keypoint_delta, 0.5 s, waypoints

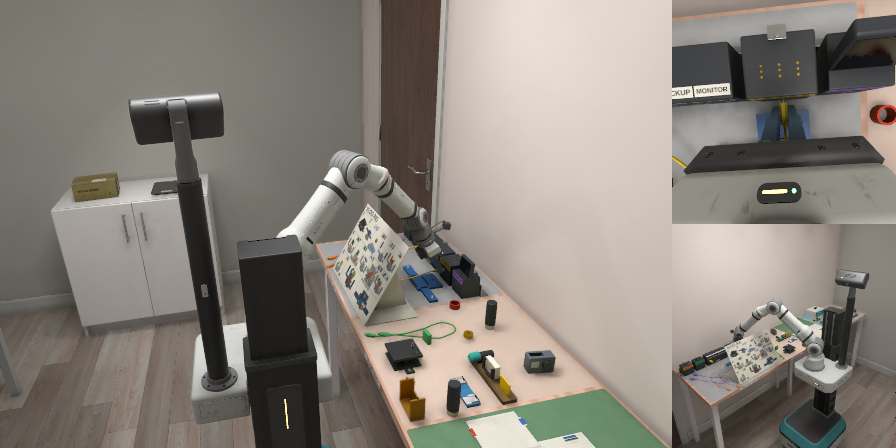R 337 845 1564, 41 91 9, 23 0 -97, 11. Base. Camera 900, -1 39 92, 100 3 0

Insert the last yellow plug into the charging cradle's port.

R514504503512495493508495513
